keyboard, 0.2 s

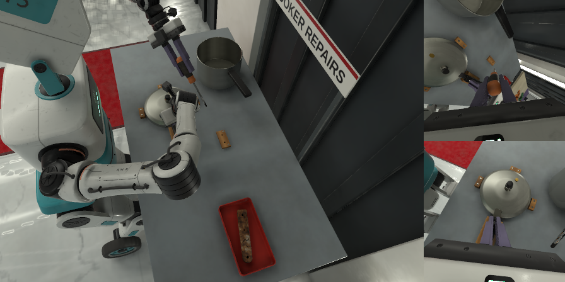R -120 889 615, -23 90 36, 84 0 54, 8. L -72 735 727, 48 69 -54, 77 -62 -10, 29. Base. Camera 971, 2 86 51, 100 -2 0

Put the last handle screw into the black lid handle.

R> d1 f4 x3 L> x10
